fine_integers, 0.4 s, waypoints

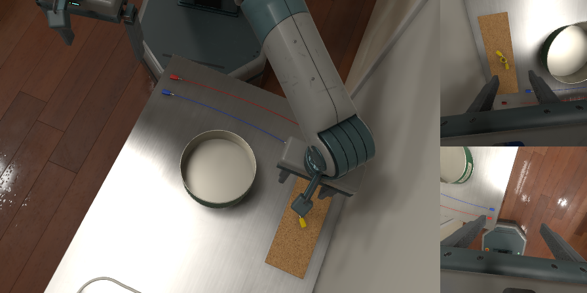R 601 -36 209, 0 0 -100, 0 -100 0, 128. L 755 391 110, -3 1 -100, -18 -98 0, 70. Camera 975 261 896, -31 -5 -95, -22 97 2
60143,-3612,20873,31410,-19,-39,12800,75537,39071,11013,-31230,2830,473,6999

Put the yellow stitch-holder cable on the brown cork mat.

60150,-3599,20896,31415,-18,-16,12800,75224,37709,14158,-31224,2841,570,6999
